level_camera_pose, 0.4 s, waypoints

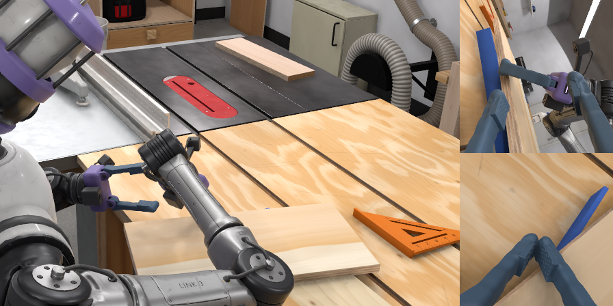R -18 726 1230, 33 80 50, 83 0 -55, 0. L -128 693 1245, 96 -19 -21, -18 -98 4, 70. Camera 784, 2 44 90, 100 -5 0
R496682558533580550583500445000 L468673561596481479482402504070

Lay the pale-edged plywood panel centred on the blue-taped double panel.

R497682544533581549583500444000
